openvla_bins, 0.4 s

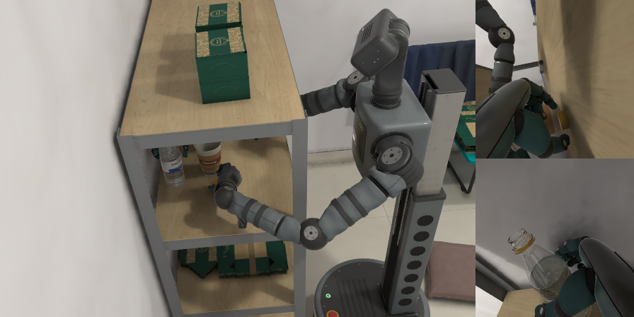R -210 -17 1469, -9 91 -40, -99 -3 16, 79, tips 15 0 125, 21 94 125, 4 94 125, -12 95 122, -27 92 108. L -61 75 1496, -55 6 83, -68 54 -49, 28, tips 15 -17 124, 15 -77 125, 6 -44 75, -10 -40 67, -21 -39 60. Camera 1030, -8 -76 -64

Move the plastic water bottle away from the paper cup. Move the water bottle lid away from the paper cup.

127 134 126 128 128 128 212 128 128 128 128 128 128 128 128 128 128 128 128 128 128 128 127 131 132 128 128 128 76 128 128 128 128 128 128 128 128 128 128 128 128 128 128 128
